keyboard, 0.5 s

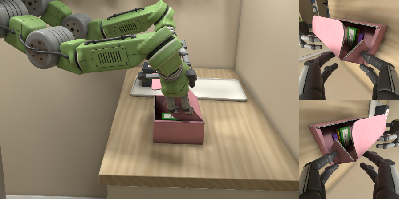R 101 350 1014, 30 66 69, 7 -73 68, 59, tips 18 -37 147, 18 38 146, -18 37 147, -18 -37 147. L 105 350 1188, 26 66 -70, -3 73 68, 59, tips 19 37 147, 18 -38 147, -18 -37 147, -18 37 147. Base. Camera 481, 1 34 94, 100 -3 0

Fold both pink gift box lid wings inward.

R> a2 f1 q1 x4 thumb 0 1 -1 L> a1 f1 e1 x4 thumb -1 0 0 index 0 2 -1
